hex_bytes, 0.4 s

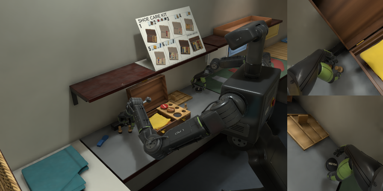R 342 879 1673, -1 100 0, -82 -1 57, 66, tips 15 6 124, 24 87 125, 6 88 126, -10 40 66, -22 40 59. L -138 866 1226, 1 100 0, 64 0 -76, 31, tips 15 -24 124, 23 -70 125, 6 -70 125, -10 -40 66, -22 -39 60. Base. Camera 913, -3 48 88, 100 6 0

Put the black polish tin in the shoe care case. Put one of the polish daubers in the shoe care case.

7F78018968008008004F88008008008008008008008008008008008008008008007FD7FD85D800800800AC2800800800800800800800800800800800800800800800800800800
